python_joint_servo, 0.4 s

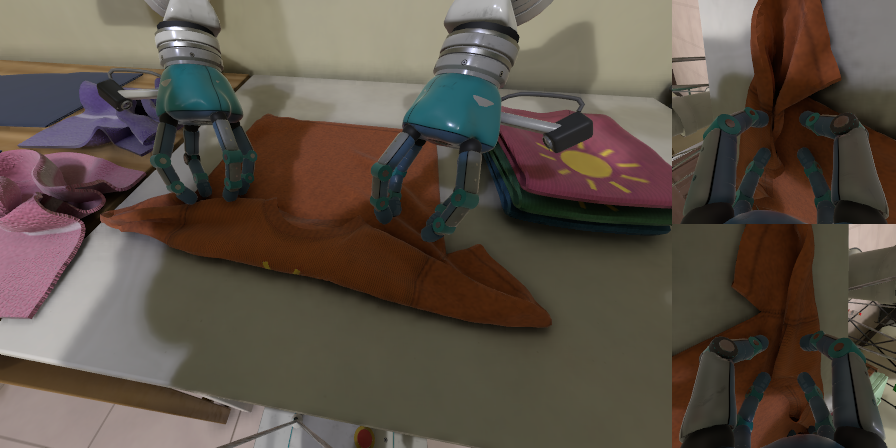R joints 95 27 -112 88 -41 56 117, 342 -39 42, -51 20 -84, -29 88 38, 48, tips 0 -31 123, 31 0 123, 0 31 123, -31 0 123. L joints 90 45 -114 91 -47 64 100, 363 190 32, -53 -14 -84, 39 84 -38, 47, tips 0 30 123, 30 0 123, 0 -30 123, -30 0 123. Torso joints 404. Base. Head 9 49. Camera 155 12 233, 65 10 -75, 15 -99 0
right.servo_j([1.661, 0.474, -1.947, 1.534, -0.708, 0.977, 2.041])
right.gripper.move(0.048)
right.move_thumb(0.000, -0.031, 0.123)
right.move_index(0.031, 0.000, 0.123)
right.move_middle(0.000, 0.031, 0.123)
right.move_ring(-0.031, 0.000, 0.123)
left.servo_j([1.579, 0.786, -1.997, 1.596, -0.827, 1.121, 1.740])
left.gripper.move(0.047)
left.move_thumb(0.000, 0.030, 0.123)
left.move_index(0.030, 0.000, 0.123)
left.move_middle(0.000, -0.030, 0.123)
left.move_ring(-0.030, 0.000, 0.123)
torso.move(0.404)
base.move(0.000, 0.000, 0.000)
head.move(0.151, 0.850)

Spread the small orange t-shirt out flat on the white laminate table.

left.servo_j([1.566, 0.779, -1.999, 1.583, -0.832, 1.116, 1.733])
left.gripper.move(0.048)
left.move_thumb(0.000, 0.031, 0.123)
